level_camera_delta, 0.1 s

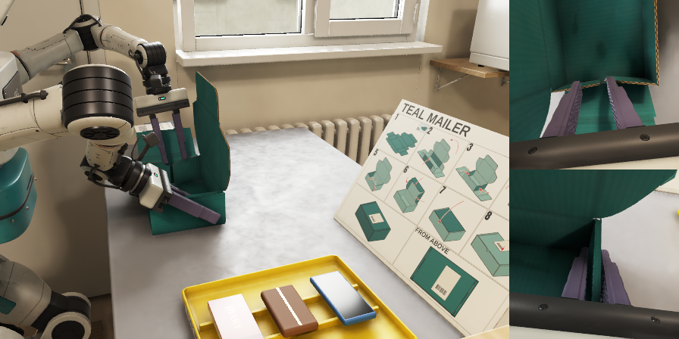R -92 471 855, 80 57 20, 27 -4 -96, 16. L -207 420 1072, 18 97 -17, -93 11 -36, 39. Base. Camera 500, 0 39 92, 100 0 0

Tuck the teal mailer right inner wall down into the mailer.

R507516486497509492497 L499511502501500503501 B500500500
